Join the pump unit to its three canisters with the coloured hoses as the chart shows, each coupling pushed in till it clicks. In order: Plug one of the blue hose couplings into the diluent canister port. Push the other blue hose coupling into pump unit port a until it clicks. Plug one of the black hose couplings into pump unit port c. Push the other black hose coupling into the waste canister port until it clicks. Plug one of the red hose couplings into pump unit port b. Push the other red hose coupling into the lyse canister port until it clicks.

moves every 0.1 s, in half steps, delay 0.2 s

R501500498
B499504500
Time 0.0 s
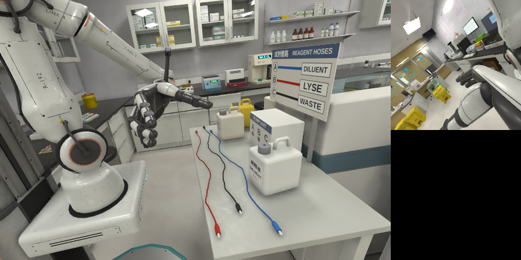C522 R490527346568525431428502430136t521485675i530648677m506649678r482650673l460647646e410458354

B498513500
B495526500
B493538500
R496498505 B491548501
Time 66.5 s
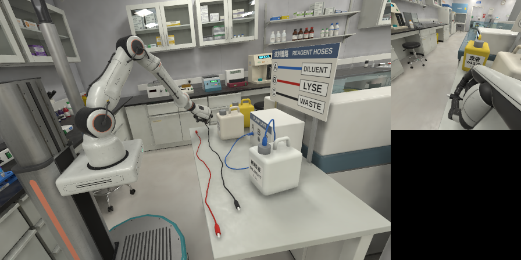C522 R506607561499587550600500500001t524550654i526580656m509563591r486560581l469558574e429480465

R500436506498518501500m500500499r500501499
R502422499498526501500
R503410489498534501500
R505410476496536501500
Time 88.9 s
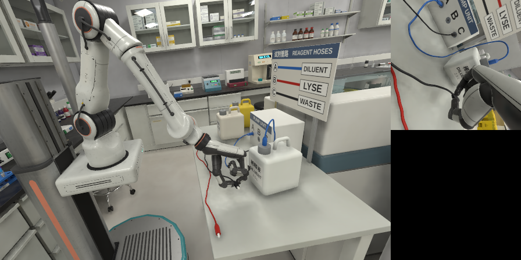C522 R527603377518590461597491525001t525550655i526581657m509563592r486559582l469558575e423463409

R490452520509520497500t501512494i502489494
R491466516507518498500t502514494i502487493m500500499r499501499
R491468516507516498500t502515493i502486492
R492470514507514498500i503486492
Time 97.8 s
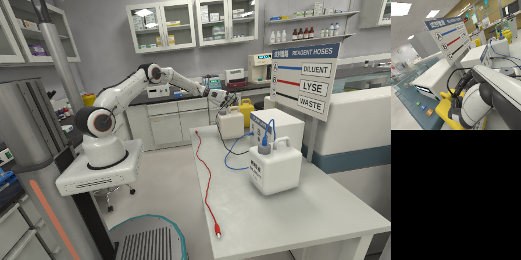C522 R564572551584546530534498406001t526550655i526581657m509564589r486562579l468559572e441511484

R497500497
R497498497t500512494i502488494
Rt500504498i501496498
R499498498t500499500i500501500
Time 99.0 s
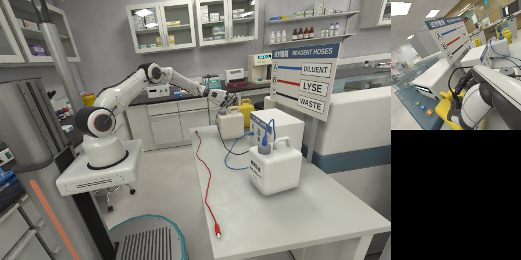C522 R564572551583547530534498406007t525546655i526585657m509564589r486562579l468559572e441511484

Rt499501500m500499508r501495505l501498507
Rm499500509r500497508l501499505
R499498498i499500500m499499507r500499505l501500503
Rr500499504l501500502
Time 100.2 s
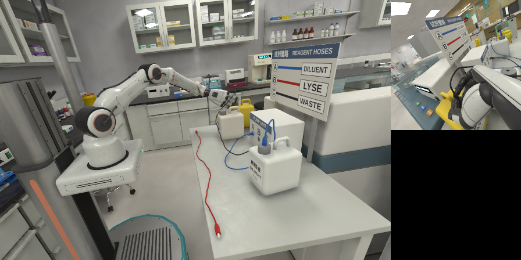C522 R565572551583547530534498406000t525550654i526581656m509562603r486557591l470556582e442512484

Rt502514494m500500495r500500496
Rr500501496l500501497
Rm500500496r500501496l500501497
R499500498496500499500t502518491i503483491m500500496r500501496l500501497
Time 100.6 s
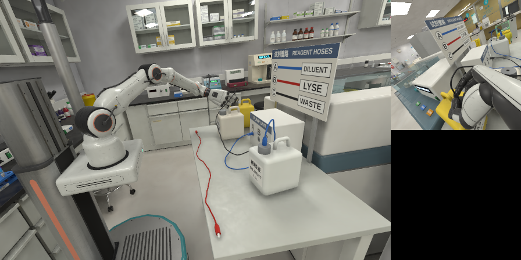C522 R565572551583546530534498406000t525550654i526581656m509561596r486558586l470558578e442512484

R498504499489500495500t503519490i504482490m500500496r499501496l500501497
R498510499485500494500t503520490m500501496r499501496l500501497
R499514498487500494500t502520491i503482490l500501497
R502516492489502497500m500502498r500502498
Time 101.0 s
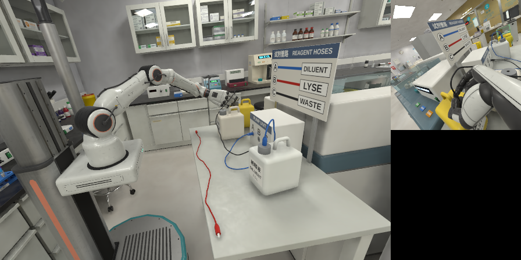C522 R565573552585546526534490407000t527551653i535580656m509562591r486559581l469559574e442515485

R503518490490500497500
R503522489494500498500
R503526489
R503528489
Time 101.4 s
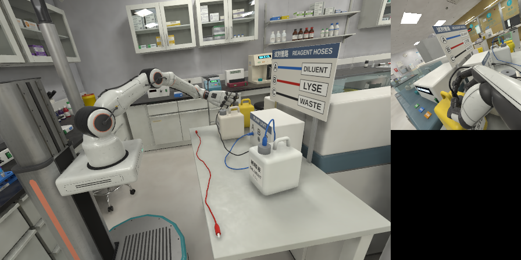C522 R565574552586545524534485407000t528551653i536580656m509563590r486560580l469559572e442517487

R503528489
R505530489
R506532487
hold
hold
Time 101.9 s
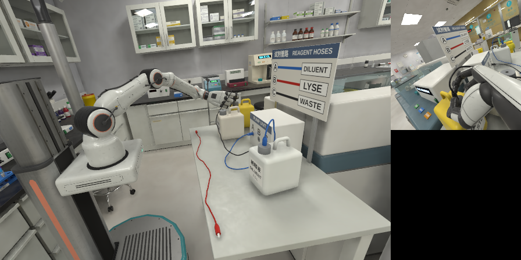C522 R564574552586545524534484407000t529551653i536580656m509563590r486560580l469559572e442518487

R508532488505500504500
R510534486515500506500
R511536484518500510500
R511538484516500509500
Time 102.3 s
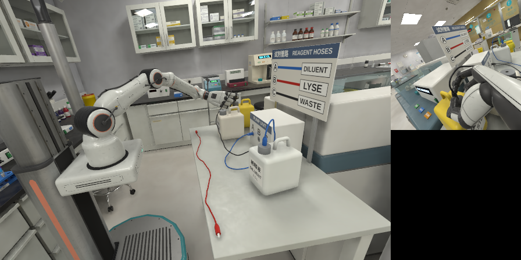C522 R564574552586545525534488407000t529551653i536580656m509563590r486560580l469559572e442516486

R510538486508502507500
R510538488
R509538490
R509540490
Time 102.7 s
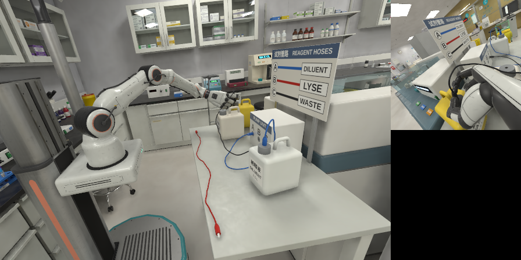C522 R565575551584545529534499406000t529551653i536580656m509563590r486560580l469559572e442514485

hold
hold
R508540488
hold
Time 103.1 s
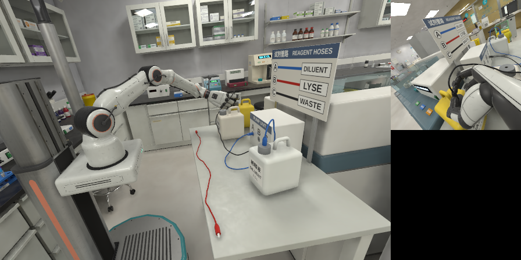C522 R565575551584546529534499406000t529551652i536580656m509563590r486560580l469559572e442514485

hold
hold
hold
R501500498500500500500
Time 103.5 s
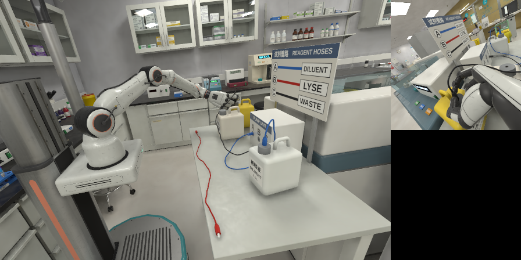C522 R565576551584546529534499406000t529551652i536580656m509563590r486560580l469559572e442515485

R501504496
R504510493502500499500
R505516489
R506518487502500501500
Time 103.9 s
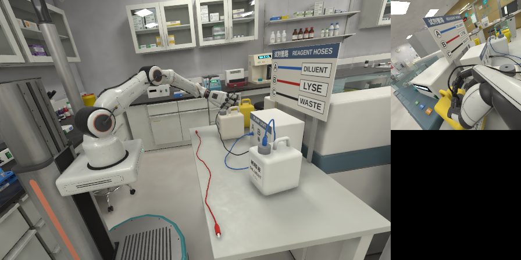C522 R565575552584546530534500406000t527551653i536580656m509563590r486560580l469559572e442514485

R505514489
R505508491502500501500
R505504491502500501500
R505500491502500501500
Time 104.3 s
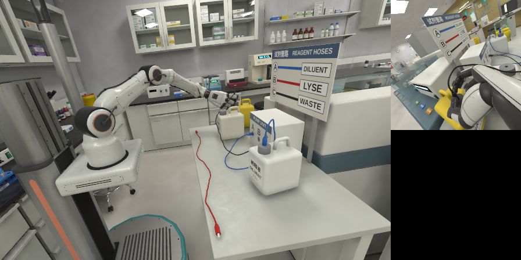C522 R565575552583546530534501406000t528551653i536580656m509563590r486560580l469559572e442513484

R504498493502500501500
R504494493
hold
R502494492
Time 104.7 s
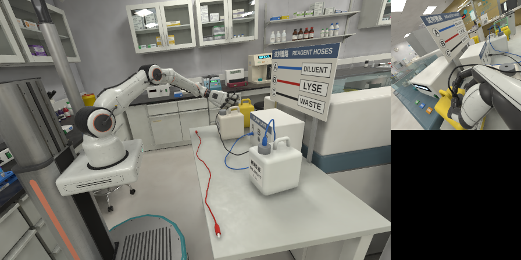C522 R565575552583547531534503406000t526551653i536580656m509563590r486560580l469559572e442512484

hold
hold
R499496498500500500500
Rt503520491m500501499r499501499
hold
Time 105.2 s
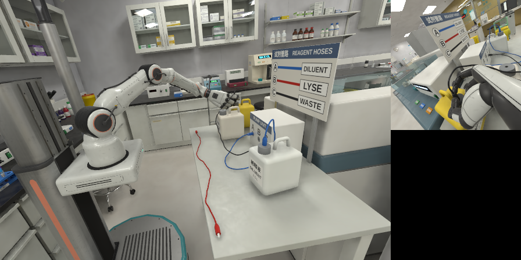C522 R565575552583547531533503406000t526551653i536580656m509563590r486560580l469559572e442512484

hold
R499496498500500500500
hold
hold
hold
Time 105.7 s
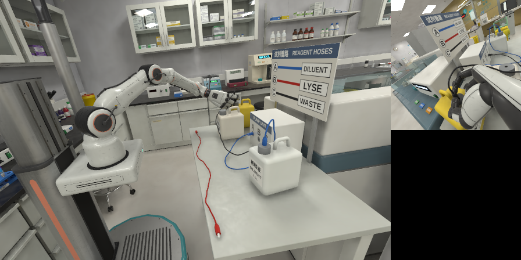C522 R565575552582548531533503406000t526551653i536580656m509564589r485561579l469559572e442512484

Rt503516493
Rt501506498i496492496r501500500l499500500
Rt500499500i500501500
Rt500499500
Rt500499500i501502500
Rt500498500i501501500
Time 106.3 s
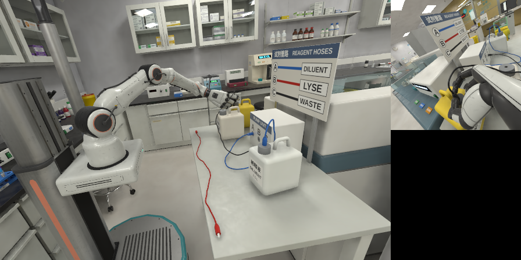C522 R565575552583547531533503406002t525549653i536582657m509564589r486561579l468559572e442512484

Rt500494501i499506500m500499504r499499502l502498503
Rt500492501i493509499m500499508r500495505l501499504
Rt499495501i491507500m500499508r500497508l502497508
Rt499499501i492503500m500500509r500499505l501499505
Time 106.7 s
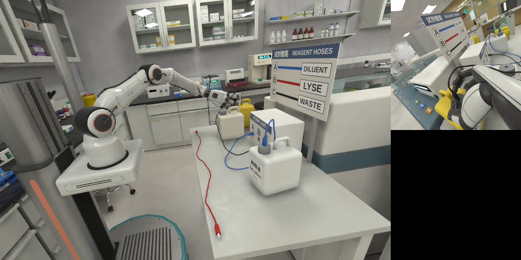C522 R565575552583547531533503406010t525544654i535588657m509563593r486559582l469558574e442512484

Rt499501500i495499500m500499508r500500504
Rm500499507r499501505l500500502
Ri498499500l500500502
Ri499500500r500501504l500500502
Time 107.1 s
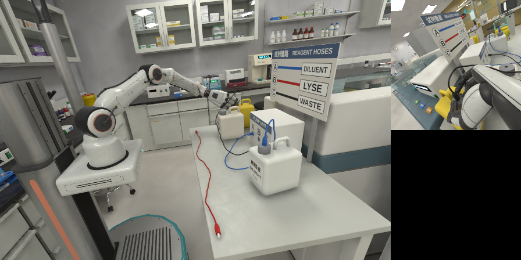C522 R565575552583547531533503406012t524543654i526590657m509562603r486557589l469557580e442512484

Rm500500501r500500503l501500502
R497498497t500499500i499501499l501500502
R483490489499496498500r500499501
R463480478496490499500i500501500l500499502
R437470475495484503500
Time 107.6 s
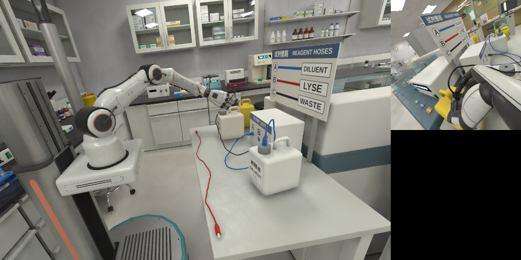C522 R564574551583547531535502406013t524543654i525591656m509562605r486558594l470557583e441510483

R415470477490480505500l501499501
R406476480487476509500
R406484485484474510500
R415492483484472510500
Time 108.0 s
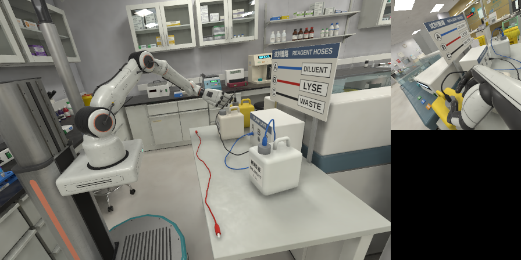C522 R549570547577550539546498411013t524542654i525591657m509562605r486557594l470555584e431489474

R422502481484470510500
R429508479484468510500
R433512478484468510500
R440516476486470511500
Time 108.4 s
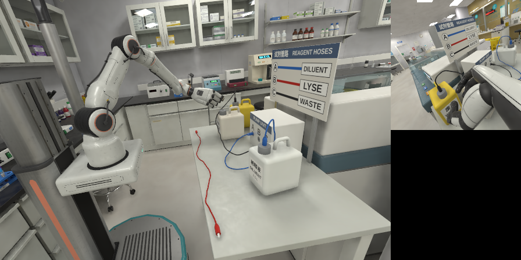C522 R529570544562561550567491427013t524542654i525591657m509562605r486557594l470555584e422476464

R445520473487468509500
R450526472487468509500
R453530469486468511500
R455532468489468509500
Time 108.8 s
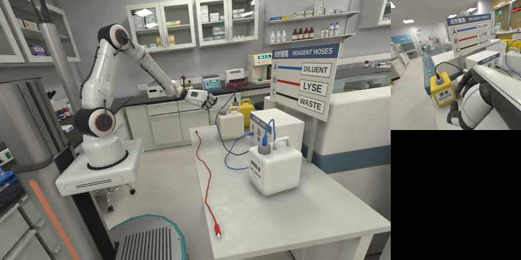C522 R517574540547569555582489443013t524542654i525591657m509562605r486557594l470555584e417469454

R458534467489468509500
R460540467489468509500
R462546468489468509500
R464552468489468509500
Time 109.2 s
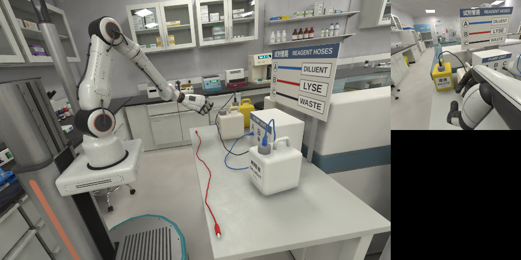C522 R505584533527577557594491468013t524542654i525591657m509562605r486557594l470555584e415465446

R465560469489468509500
R468570474489468509500
R471580479489470509500
R478574489491478508500
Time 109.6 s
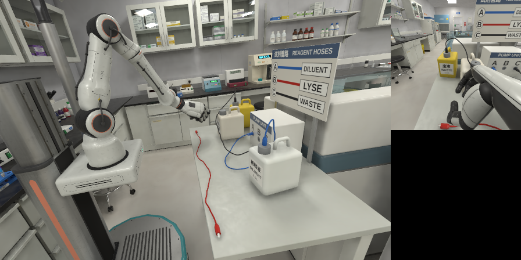C522 R498596528511583555599494490013t524542654i525591657m509562605r486557594l470555584e418466445

R488562498496486505500
R495546503499490502500
R498534501499494502500
R500516500
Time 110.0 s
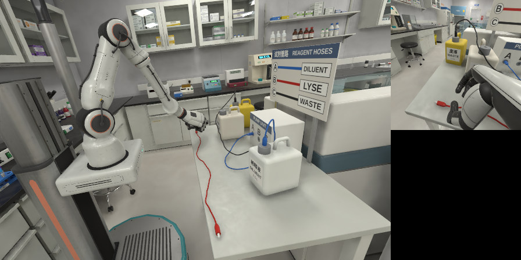C522 R493611527498586551600499506013t524542654i525591657m509562605r486557594l470555584e426471451

R500504500
hold
hold
hold
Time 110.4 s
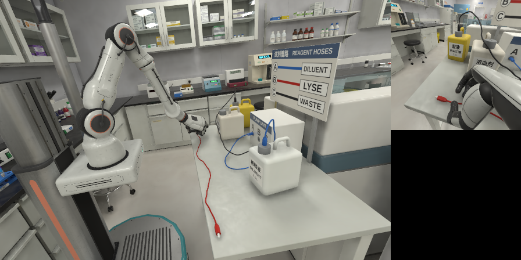C522 R493615527497586550600499507013t524542654i525591657m509562605r486557594l470555584e428472452

R499498502
R498500508
R497502510
R497502510
R496502507
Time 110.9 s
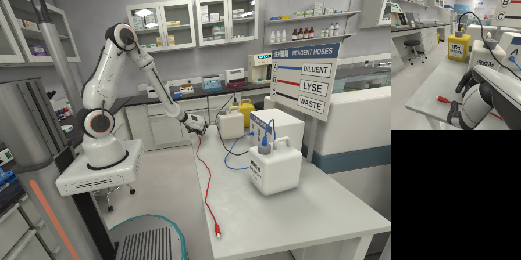C522 R493615528497586550600499507013t524542654i525591657m509562605r486557594l470555584e428473453

R496502507
R497500510
R497500510
R497502510
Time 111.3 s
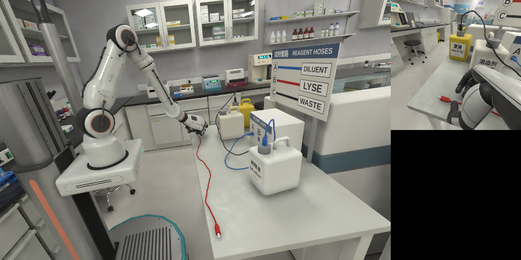C522 R492616531497586550600499507013t524542654i525591657m509562605r486557594l470555584e428473455

R497502510
R497500510498500499500
R496500507
R495502509
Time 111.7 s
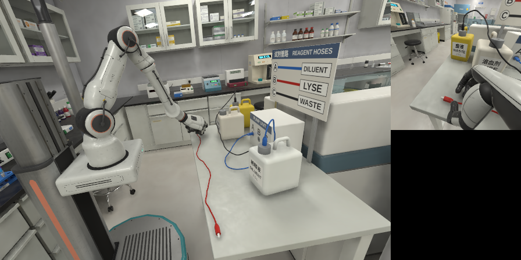C522 R492617533497587550600499507013t524542654i525591657m509562605r486557594l470555584e428474456

R497502510
R498502508
R499504504
R499506504
